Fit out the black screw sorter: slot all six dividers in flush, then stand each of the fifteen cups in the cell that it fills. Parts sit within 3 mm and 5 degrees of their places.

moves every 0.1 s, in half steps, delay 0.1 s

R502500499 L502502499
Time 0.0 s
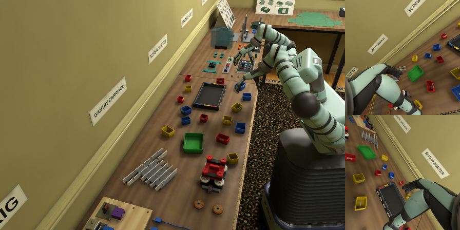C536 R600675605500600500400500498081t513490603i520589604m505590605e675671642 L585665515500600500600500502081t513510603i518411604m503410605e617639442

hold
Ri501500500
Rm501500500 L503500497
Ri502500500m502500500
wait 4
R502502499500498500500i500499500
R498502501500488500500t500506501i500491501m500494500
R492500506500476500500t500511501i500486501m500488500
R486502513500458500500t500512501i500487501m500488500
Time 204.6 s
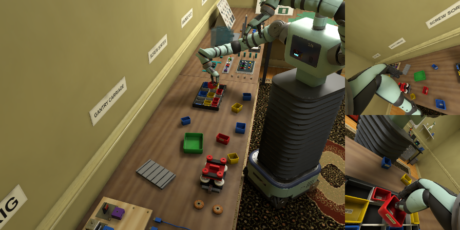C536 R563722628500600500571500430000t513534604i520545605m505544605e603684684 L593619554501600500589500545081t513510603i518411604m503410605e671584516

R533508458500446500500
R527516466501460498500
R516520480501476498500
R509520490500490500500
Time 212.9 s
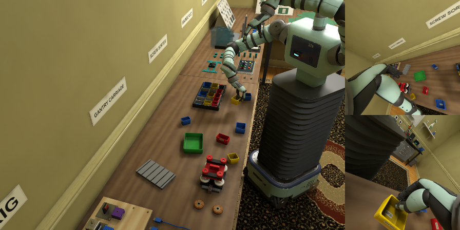C536 R595724587499600500565500424000t512534605i519544606m505545605e597682673 L593619554500600500589500545081t513510603i518411604m503410605e671584516

R455498539500568500500
R455500541500572500500
R457502541500572500500
R459502540500570500500e524494545
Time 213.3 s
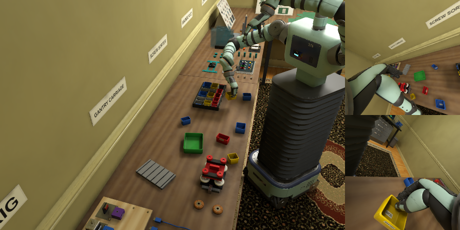C536 R585722595500600500519500402000t512534605i519544606m505545605e601679686 L593619554501600500589500545081t513510603i518411604m503410605e671584516

R461500541500568500500e524496538
R465500542500566500500e523496534
R466500546499568502500
R467502549501572502500
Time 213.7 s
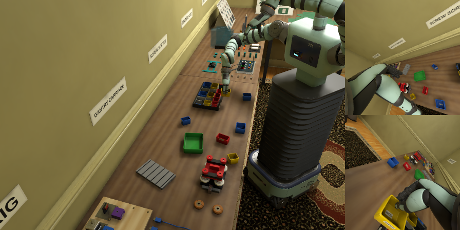C536 R576722605500600500467500406000t512534605i519544606m505545605e607678696 L593619554500600500589500545081t513510603i518411604m503410605e671584516

R467500549502572501500
R467500549500572500500t502512496m500496498
R469502549500572500500
R471500550502572501500
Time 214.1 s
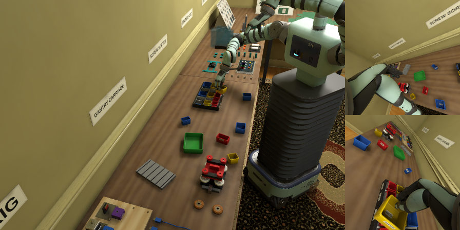C536 R567722616500600500422500437000t512534605i519544606m505545605e611678700 L593619554501600500589500545081t513510603i518411604m503410605e671584516

R475500551502572501500
R477500550502572501500
R480502548502570501500
R481502544502566501500
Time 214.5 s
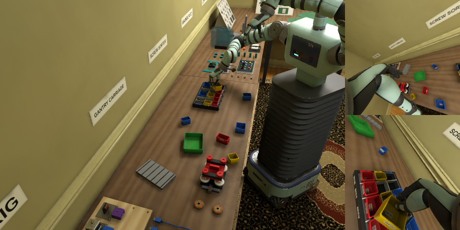C536 R561722627500600499401500487000t512534605i519544606m505546605e613681700 L593619554501600500589500545081t513510603i518411604m503410605e671584516

R484510539502558501500
R487518531502546501500
R492522519502528499500
R500520508502512499500
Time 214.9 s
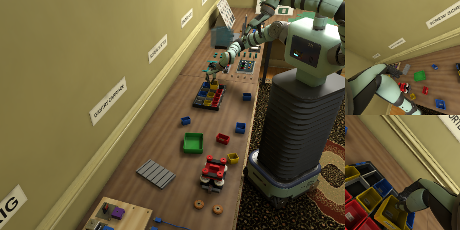C536 R557723636499600500405499530000t512534605i519544606m505546605e613686696 L593619554501600500589500545081t513510603i518411604m503410605e671584516

R502512501500504500500
R502504499
hold
hold
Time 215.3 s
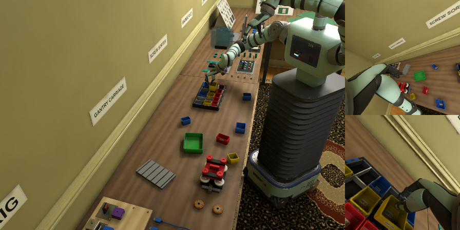C536 R556726637500600500407500536000t512534605i519544606m505546605e614687695 L593619554500600500589500545081t513510603i518411604m503410605e671584516

R502506501498504499500
R500512500494508500500
R500516500496506501500
R502520501
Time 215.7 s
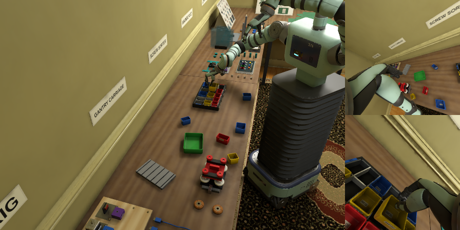C536 R556728637500600497408501539000t512534605i519544606m505546605e614688695 L593619554501600500589500545081t513510603i518411604m503410605e671584516

R504520499
R502514499
R502512501
R502512501
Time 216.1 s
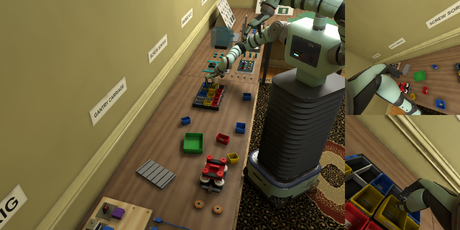C536 R556731637500600497408501539000t512534605i519544606m505546605e615689695 L593619554501600500589500545081t513510603i518411604m503410605e671584516

R502508499
hold
hold
R502504499
R502508499
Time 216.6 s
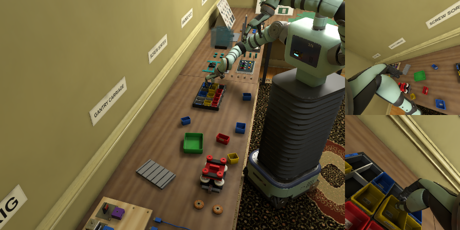C536 R556733637500600497408501539000t512534605i519544606m505546605e615690695 L593619554501600500589500545081t513510603i518411604m503410605e671584516

R502514499
R502520499t501509497i499496498m500497498
R502518499t500503499i500498499m500499499
R502510499t500499500i500501500m500501500
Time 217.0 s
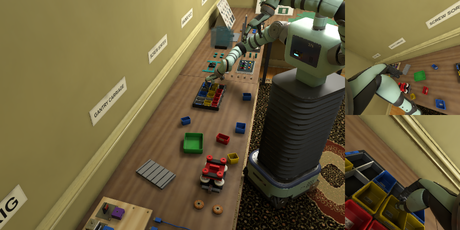C536 R556736637500600497408501539000t512534605i519544606m505546605e616691694 L593619554500600500589500545081t513510603i518411604m503410605e671584516

R502504501t500499500i500501500m500501500
Rt500498500i500502500m500502500
Rt500498500i500503500m500503500
R502502499t500494500i499507500m500507501
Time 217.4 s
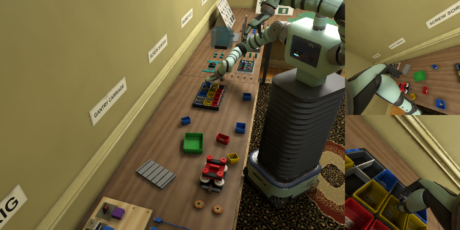C536 R556737637500600497408501539002t512532605i520546606m505547605e616691694 L593619554500600500589500545081t513510603i518411604m503410605e671584516

Rt501493500i500508500m500507501
Rt501495499m500504500
Ri501502500
R502496499
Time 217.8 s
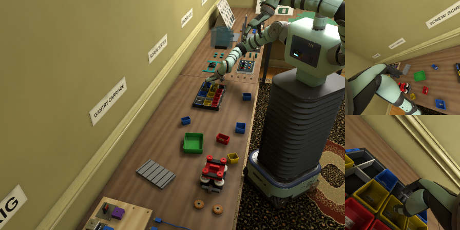C536 R556737637500600497408501539016t512526605i519553606m505554606e616691694 L593619554501600500589500545081t513510603i518411604m503410605e671584516

R502486501
R503472497
R506454487
R511450470
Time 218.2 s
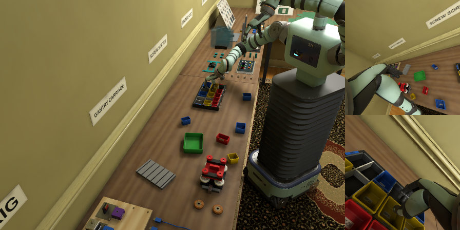C536 R556734637500600497408501539016t513525604i520554606m505554605e616691694 L593619554501600500589500545081t513510603i518411604m503410605e671584516

R519466441500498500500
R525484414500496500500
R531496394502496501500
R534500385502496501500e480534398
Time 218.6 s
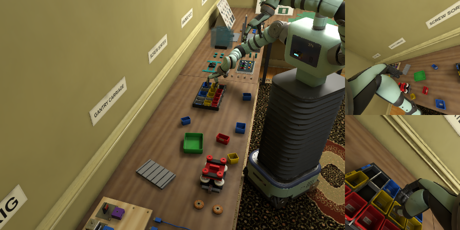C536 R559726625500600497407501538016t513525604i520554606m505554605e612694685 L593619554501600500589500545081t513510603i518411604m503410605e671584516

R535500387500496500500e486526398
R535502389500496500500e495522396
R536502385500494500500e501516392
R536502384500494500500e503508390
